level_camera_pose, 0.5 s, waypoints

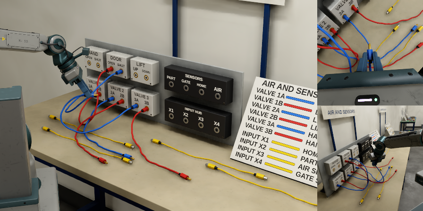R -272 678 1871, 50 86 6, 11 0 -99, 13. Base. Camera 847, 0 36 93, 100 1 0
R432669718550586506511500401013 B500500500

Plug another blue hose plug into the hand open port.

R418662745545586524546500411000
